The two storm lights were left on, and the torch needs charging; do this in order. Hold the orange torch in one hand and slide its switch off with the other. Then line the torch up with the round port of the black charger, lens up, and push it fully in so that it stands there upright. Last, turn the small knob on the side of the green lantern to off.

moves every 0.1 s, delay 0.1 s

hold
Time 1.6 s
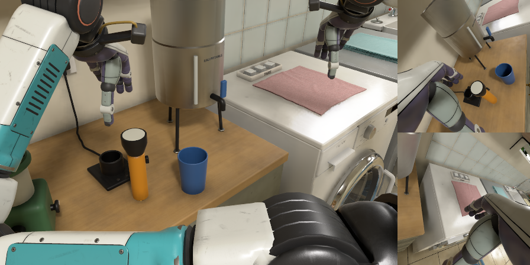C533 R571573438500600500507500600093t515490622i521603619m504605623r487605619l472601598e641537372 L464571387500600500493500400093t515510622i521397619m504395623r487394619l472398598e437577308

R500499500 L500499499
hold
R500499499e500503500 Le500502502
Re500505500 L500499500e500503504
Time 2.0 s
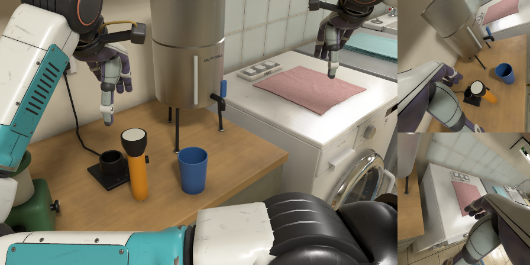C533 R571573438500600500507500600093t515490622i521603619m504605623r487605619l472601598e641538372 L464571387500600500493500400093t515510622i521397619m504395623r487394619l472398598e437578308

Re499506500 Le499503505
Re498506500 Le499503505
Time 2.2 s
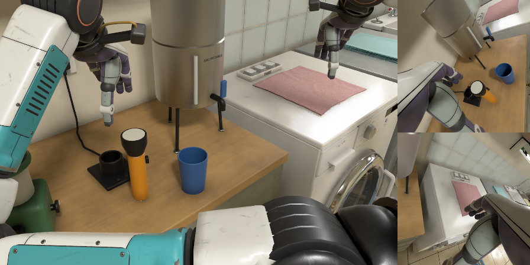C533 R571573438500600500507500600093t515490622i521603619m504605623r487605619l472601598e641539372 L464571387500600500493500400093t515510622i521397619m504395623r487394619l472398598e436579309

R500498499e498508501 Le500505506
Re498508501 Le500505507
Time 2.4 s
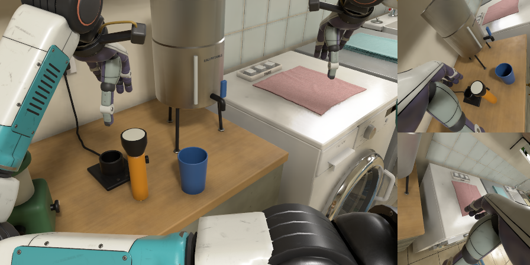C533 R571573438500600500507500600093t515490622i521603619m504605623r487605619l472601598e640541372 L464571387500600500493500400093t515510622i521397619m504395623r487394619l472398598e436580310

Re498510501 Le500505507
Re498511501 Le500506507
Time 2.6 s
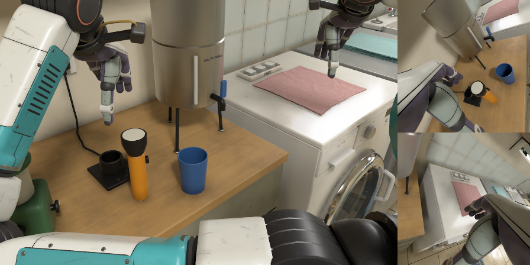C533 R571573438500600500507500600093t515490622i521603619m504605623r487605619l472601598e640543372 L464571387500600500493500400093t515510622i521397619m504395623r487394619l472398598e436581312

Re497510501 L500498500e500505507
Re497510501 Le501506507
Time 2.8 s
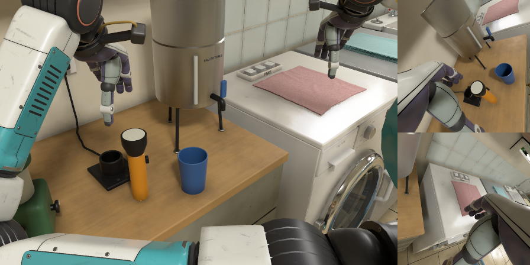C533 R571573438500600500507500600093t515490622i521603619m504605623r487605619l472601598e639545372 L464571387500600500493500400093t515510622i521397619m504395623r487394619l472398598e436582313

Re497510501 L500499499e501506508
Re497510501 Le501506507
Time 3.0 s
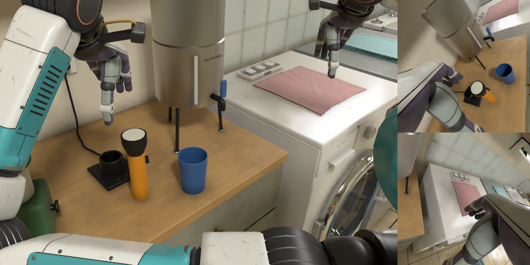C533 R571573438500600500507500600093t515490622i521603619m504605623r487605619l472601598e639548373 L464571387500600500493500400093t515510622i521397619m504395623r487394619l472398598e437584315

Re497510501 Le501506507
Re497511501 Le502506508
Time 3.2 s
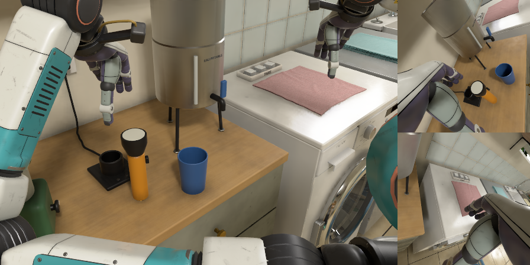C533 R571573438500600500507500600093t515490622i521603619m504605623r487605619l472601598e638550373 L464571387500600500493500400093t515510622i521397619m504395623r487394619l472398598e437585317

Re496513502 Le502506508
Re496512502 L501500500e502506508
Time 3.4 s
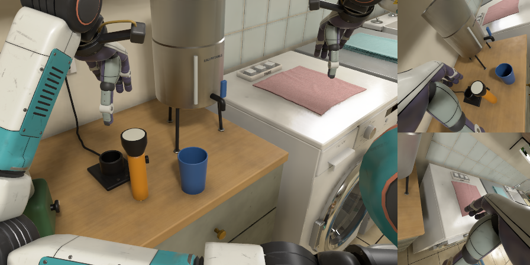C533 R571573438500600500507500600093t515490622i521603619m504605623r487605619l472601598e637553373 L464571387500600500493500400093t515510622i521397619m504395623r487394619l472398598e437586318

Re496510501 Le502506508
Re496510501 Le503506507
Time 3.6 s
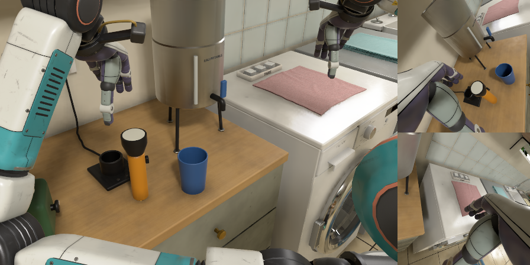C533 R571573438500600500507500600093t515490622i521603619m504605623r487605619l472601598e636555373 L464571387500600500493500400093t515510622i521397619m504395623r487394619l472398598e438587320

R500500500e496511501 L500500500e503506507
Re496511501 Le503506507
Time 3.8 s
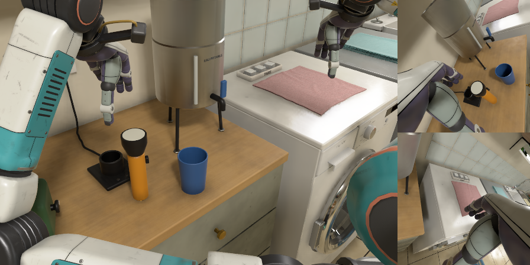C533 R571573438500600500507500600093t515490622i521603619m504605623r487605619l472601598e635557374 L465571387500600500493500400093t515510622i521397619m504395623r487394619l472398598e438589322

R501500499e497508501 Le502504506
Re498505501 L500500499
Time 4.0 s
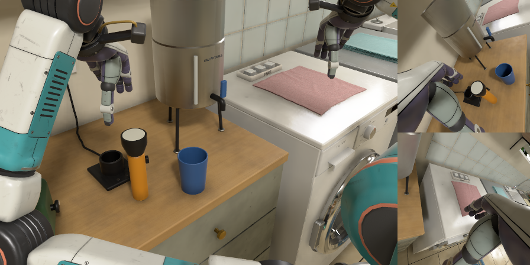C533 R571573438500600500507500600093t515490622i521603619m504605623r487605619l472601598e635559374 L464571387500600500493500400093t515510622i521397619m504395623r487394619l472398598e439590323

R500500500
L500501500
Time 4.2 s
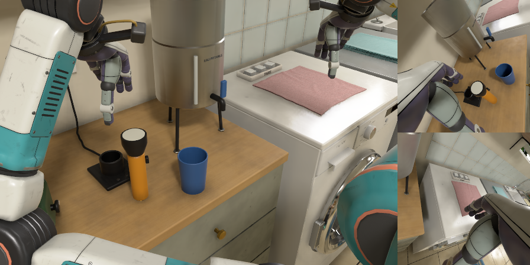C533 R572573438500600500507500600093t515490622i521603619m504605623r487605619l472601598e634560374 L464571387500600500493500400093t515510622i521397619m504395623r487394619l472398598e439590324

hold
hold
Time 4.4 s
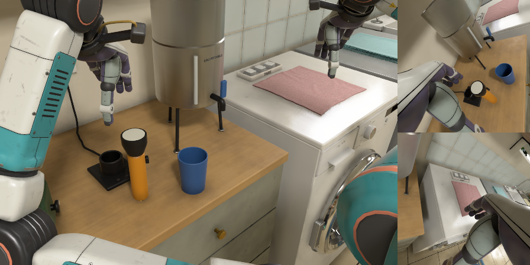C533 R571573438500600500507500600093t515490622i521603619m504605623r487605619l472601598e634560374 L464571387500600500493500400093t515510622i521397619m504395623r487394619l472398598e439590323

hold
Rm500499500
R500500499i498500500m500488501r500493502l500499501
Ri496500500m500458493r500469502l501484506
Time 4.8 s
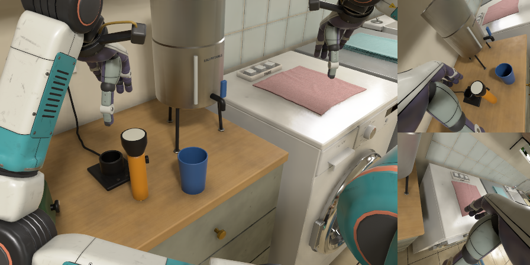C533 R571573438500600500507500600093t515490622i521603619m504605623r487605619l472601598e634560374 L464571387500600500493500400093t515510622i521397619m504395623r487394619l472398598e439590323

Ri495500500m501444481r502439485l505455503
Rm502447469r503436461l508439485
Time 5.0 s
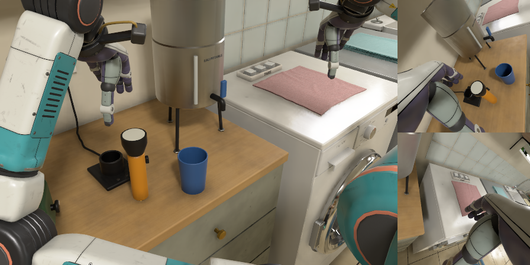C533 R571573438500600500507500600087t515490622i519603619m504580622r487588623l472593602e634560374 L464571387500600500493500400093t515510622i521397619m504395623r487394619l472398598e439590323

Rm502470474r502456457l508450470
Ri499500500m501488484r501483471l506473472
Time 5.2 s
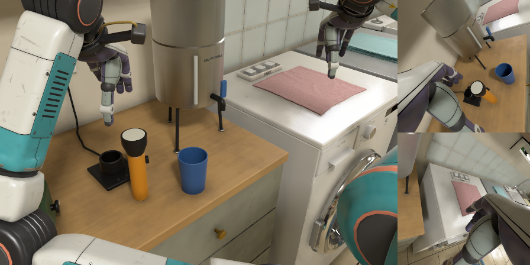C533 R571573438500600500507500600069t515490622i516603619m505545602r489540599l477550597e634560374 L464571387500600500493500400093t515510622i521397619m504395623r487394619l472398598e439590323

Rm501495492r501497492l503491483
Rm501497494r501499497l502498496
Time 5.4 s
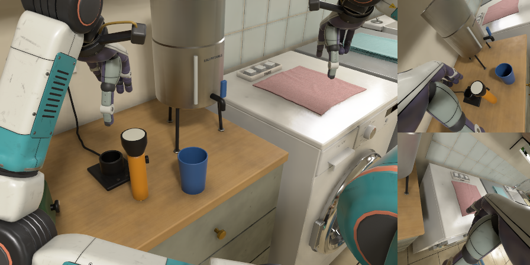C533 R571573438500600500507500600066t515490622i516603619m506539593r491532580l480535578e634560374 L464571387500600500493500400093t515510622i521397619m504395623r487394619l472398598e439590323

R496501498500500502500t500504500i500497501m500498495r501500498l502498494 L500500500t500497500i500503501m500503500r500504500l500502501
R488505495501500505500t500507500i500494502 L500502502500499500500t500493500i500506502m500507500r500507500l500505503
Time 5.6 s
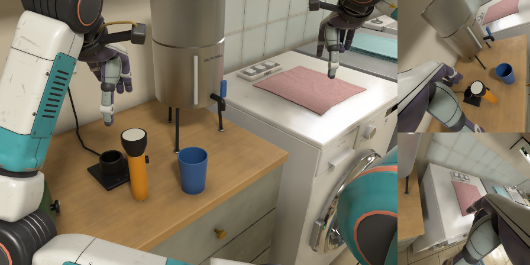C533 R571573438500600500507500600065t515490622i516603619m506536589r491531580l480533575e634560374 L464571387500600500493500400093t515510622i521397619m504395623r487394619l472399598e439590323

R479509491502499509500t500510500i500491503r500500498 L500505505t500490500i500509503m500510500r500510500l500507504
R470512487502499514500t500511500i500490503 L500507507500498500500t500497500i500501500m500501500r500505500l500504502
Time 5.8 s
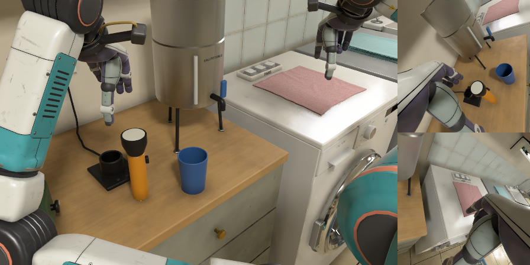C533 R568575437495600501507499600058t515495622i516599620m506536587r492531579l481532571e635561375 L464572388500600500494500400091t515505622i521400620m504399623r488400620l472402600e439591324

R463514485502500517500t500511500i499489502 L501508508500498500500t500484501i500507502m500504501r500505500l501504502
R460516484503500518500t500511500i499489502 L501510509500498500500t500499500i500502500m500502500r500501500l501500500
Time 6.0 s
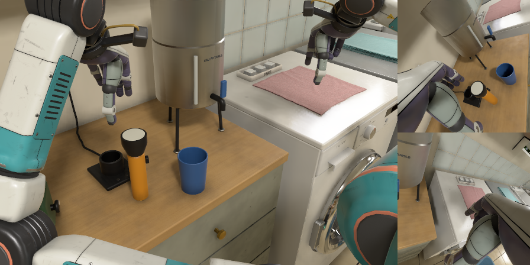C533 R560578434483599503507499600049t515501622i516593622m506536587r491531578l481532571e636564377 L464574390500600500495500400085t515502622i521403621m504402623r488404620l472405602e439591324

R459517483503499518500t500510500i500489501 L500511511500497500500t500497500i500504501m500504500r500503500l500502501
R459517482503499518500t500508500i500493501 L500512512500496500500t500503499m500503499
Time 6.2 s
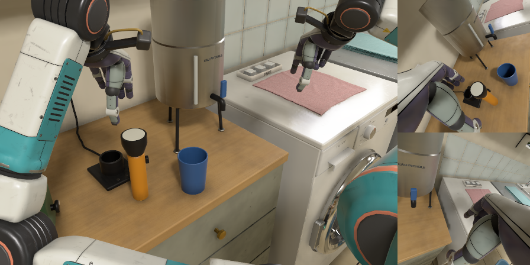C533 R550581430471595505507497600039t515508622i515586623m506536587r491531578l481532571e636568378 L465576392500600500497500400076t515496623i521406622m504404623r488405620l472406602e439592324

R459517482503499518500t500506500i500495500 L501514514500496500500t500492500i500506501m500501500
R458517483503499518500t500505500i500496500 L501515514501496500500t501479499i500512502m500504500
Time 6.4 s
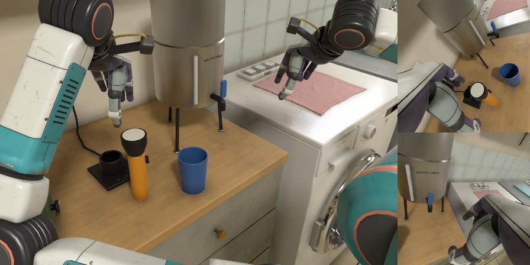C533 R541585426458590507507495600032t515513622i515582623m506536587r491531578l481532571e636571380 L465579395500600499500499400076t515497622i521407622m504406623r488406620l472407603e439593324

R458518484503499519500t500497500l501500500 L501515515501496500500t500499500i500501500m500501500
R458518483502499519500t501509498i501483498m501499497r500499497l501500498 L500515515500496500500t500508499i500496499
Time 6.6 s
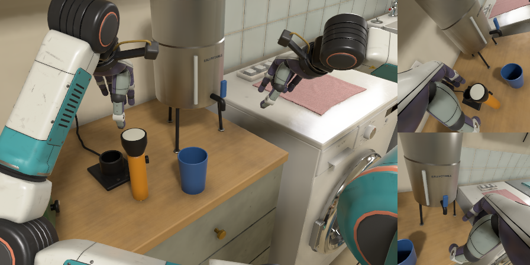C533 R531588423446584509507494600027t515516622i515579623m506536587r491531578l481532571e633575383 L465582398500600500503500400060t515486622i521414623m504407623r488407620l472407603e439594324

R459518483502499518500t500497500i500499500m501500500r500500499l501500500 L500514514500496500500
R459518483503499518500t500502500 L500513513500497500500
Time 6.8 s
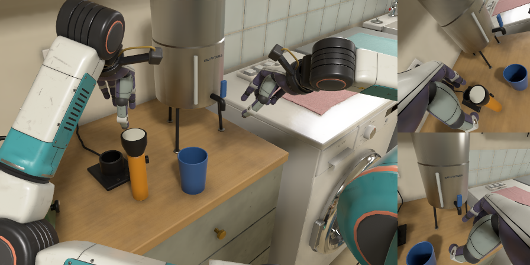C533 R521592419435575510507493600022t516517622i516572623m506536586r491531577l482532570e630580385 L465586402500600500506500400071t515494622i521409623m504407623r488407620l472407603e439594325

R458518483503499519500m500501502r500500501 L500512512500497500500t500502500
R458518483503499519500 L501510510501497500500
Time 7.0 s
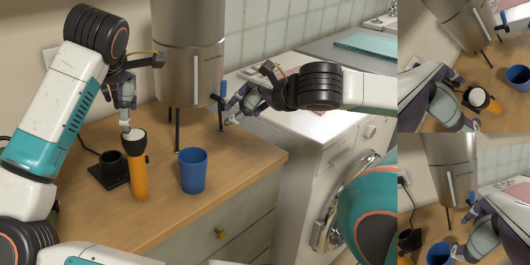C533 R512596416425565511507492599025t515516622i516576623m507536586r491531577l482532570e625586387 L465588404500600499508499400075t515498622i521408622m504407623r488407620l472407603e439594325

R459518483503499518500 L501508508501498500500
R462517484503500517500e472523504 L500507507500498500500
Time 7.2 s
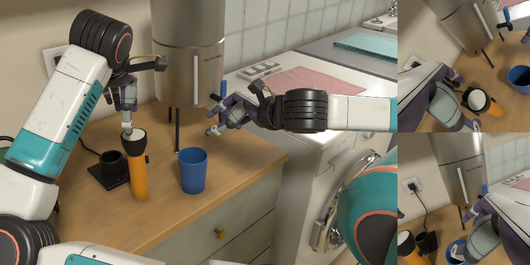C533 R502599412417554511508491599026t515517622i516577623m507537587r492531578l482532570e619593389 L465591407500600500510500401075t515498622i521408622m504407623r488407620l472407603e439595326

R468514487502500514500e477511501 L500506506
R477509491502500510500e482501499 L500504504500499500500
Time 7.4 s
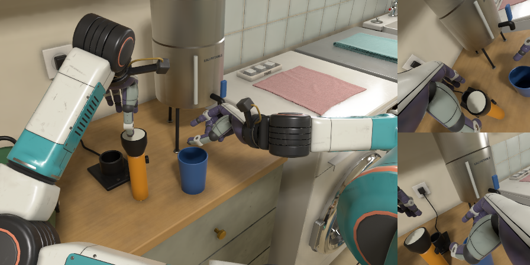C533 R494603409411544512509490599026t515517622i516578623m507537587r492531578l482532570e613595389 L465592408500600500512500401075t515498622i521408622m504407623r488407620l472407603e439595326

R487505494501500506500e490499499 L501501502
Re496497499
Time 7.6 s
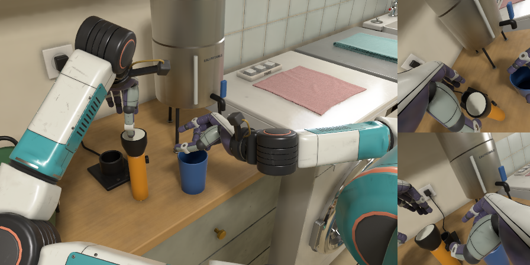C533 R489604407408538512509489599026t515517622i516578623m507537587r492531578l482532570e611595389 L465593409500600500512500401075t515498622i521408622m504407623r488407620l472407603e439595326

L500500500
hold
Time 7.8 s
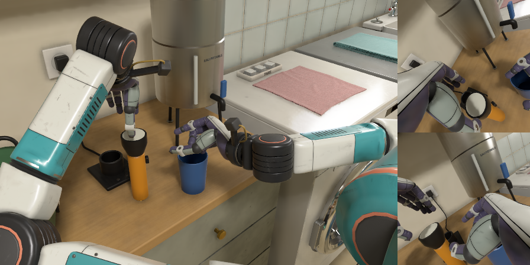C533 R489604407408536512509490599026t515517622i516578623m507537587r492531578l482532570e611594388 L465593409500600500512500401075t515498622i521408622m504407623r488407620l472407603e439595326

R500500500
L501503499t500497500i500503501m500503500r500503500l500503501
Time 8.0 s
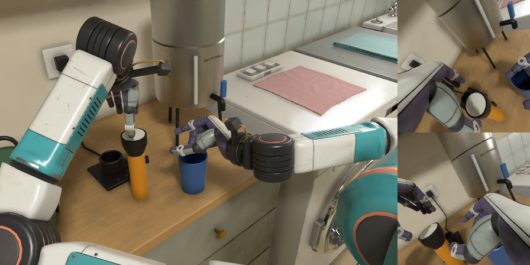C533 R489604407408537512509490599026t515517622i516578623m507537587r492531578l482532570e611594389 L465593409500600500512500401075t515498622i521408622m504407623r488407620l472407603e439595326

L501510499500499500500t500495500i500505501m500505500r500504500l501504502
L501517499m500505500r500504500
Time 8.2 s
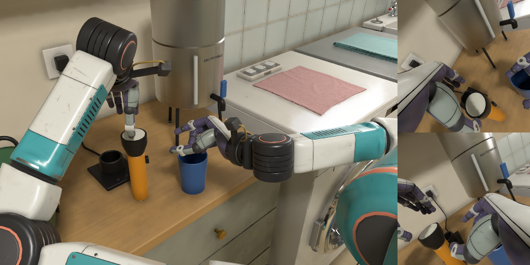C533 R489604407408537512509490599026t515517622i516578623m507537587r492531578l482532570e611594389 L465594409500600500512500401073t515496622i521409622m504408623r488408620l472408603e439596326

L501520499t500496500i500503500m500504500r500504500
L501519499m500501500l500502501
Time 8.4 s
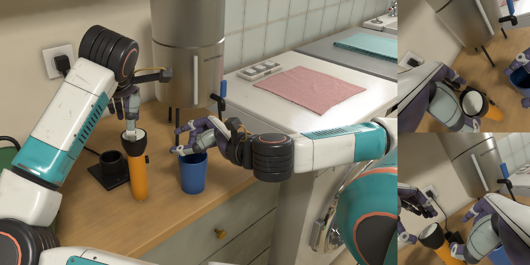C533 R489604407408537512509490599026t515517622i516578623m507537587r492531578l482532570e611595389 L465599409500600500513500401067t515493622i521412623m504412623r488410620l472411604e438599325

L500516499t500489500i500506501m500503500
L500510500t500501500i500501500m500501500
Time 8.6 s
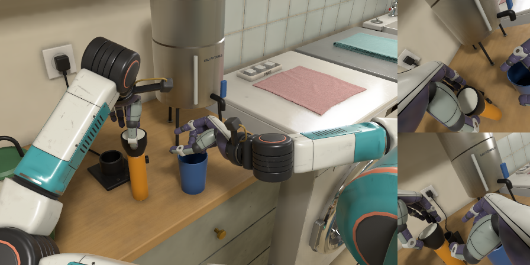C533 R489604407408537512509490599026t515517622i516578623m507537587r492531578l482532570e611594389 L465603409500600500513500401064t515492622i521413623m504413623r488412620l472412605e438602324

L501504500t500498500i500502500m500502500
Lt500504500i500497500m500499500
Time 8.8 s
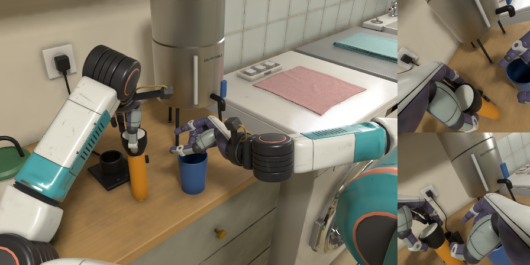C533 R489604407408537512509490599026t515517622i516578623m507537587r492531578l482532570e611594389 L465605409500600500513500401059t515488622i521416623m504414623r488413620l472412605e438603324

Lt500502500
Li500498500m500499500
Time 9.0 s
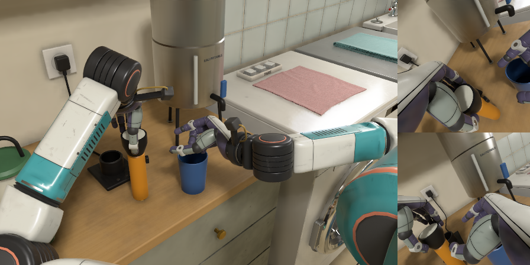C533 R489604407408537512509490599026t515517622i516578623m507537587r492531578l482532570e611594389 L466605409500600500513500401063t515491622i521413623m504413623r488413620l472413605e438603324

hold
Lt500497500i500502500m500504500r500503500l500503501
Lt500495500i500503500m500505500r500504500l500504501
Lm500505500r500505500l500504501
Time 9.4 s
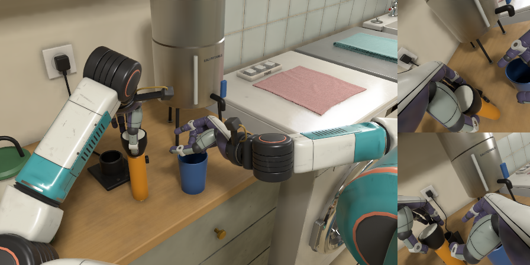C533 R489604407408537512509490599026t515517622i516578623m507537587r492531578l482532570e611594389 L466605409500600500513500401061t515490622i521414623m504415623r488414620l472414605e438603324

Li500503500m500505500r500504500l500504501
Li500503500m500505500r500505500l500501500
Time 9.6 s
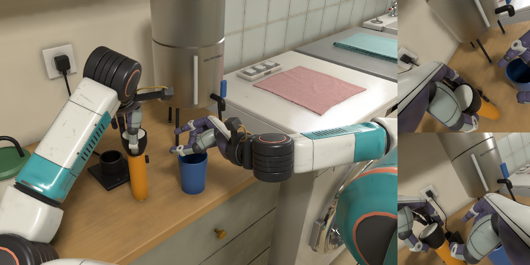C533 R489604407408537512509490599026t515517622i516578623m507537587r492531578l482532570e611594389 L466605409500600500513500401056t515487622i521416623m504418623r488417620l472417606e438603324

Lt500498500i500503500m500505500r500505500l500501500
Lt500503500i500503500m499500500r500505500l500501500
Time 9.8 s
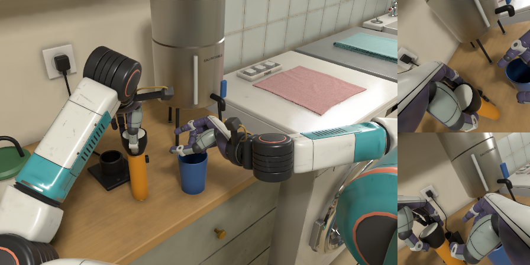C533 R489604407408537512509490599026t515517622i516578623m507537587r492531578l482532570e611595389 L466605409500600500513500401054t515487622i521418623m504420623r488419620l472418606e438603324

Li500503500m500499500r500505500l500499500
Li500503500r500505500l500501501
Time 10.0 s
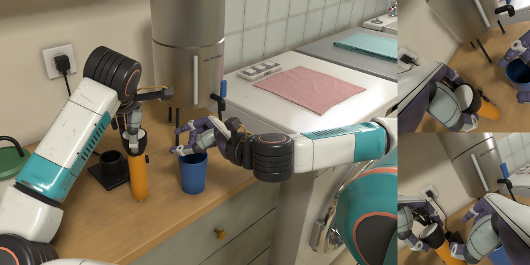C533 R489604407408537512509490599026t515517622i516578623m507537587r492531578l482532570e611595389 L466605409500600500513500401054t515489622i521420623m504421623r488423620l472418606e438603324

Li500503500r500505500
Li500503500r500506500l500503501
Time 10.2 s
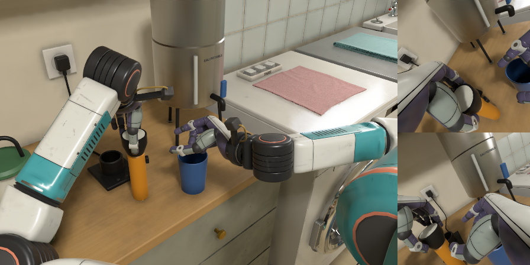C533 R489604407408537512509490599026t515517622i516578623m507537587r492531578l482532570e611595389 L466605409500600500513500401055t515490622i521421623m504420623r488426620l472418606e438603324

Li500504500r500506500l500504501
Lt500495500i500502500m500502500r500499500l500506501
